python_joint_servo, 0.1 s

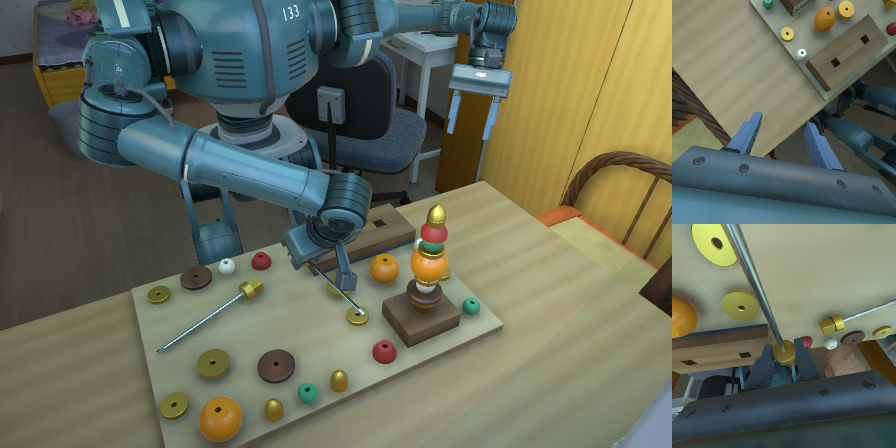R joints 92 10 -110 72 -58 93 48, 411 -44 872, -52 -8 -85, 15 -99 0, 29. L joints 118 110 -107 133 -80 81 -25, 306 357 969, 27 -32 -91, -76 -65 0, 60. Torso joints 359. Base. Camera 958 -255 1404, -71 34 -62, 44 90 0
right.servo_j([1.605, 0.180, -1.916, 1.256, -1.009, 1.621, 0.842])
right.gripper.move(0.029)
left.servo_j([2.054, 1.917, -1.861, 2.322, -1.390, 1.405, -0.436])
left.gripper.move(0.060)
torso.move(0.359)
base.move(0.000, 0.000, 0.000)

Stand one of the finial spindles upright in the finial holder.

right.servo_j([1.684, 0.149, -1.887, 1.387, -1.086, 1.610, 0.770])
right.gripper.move(0.019)
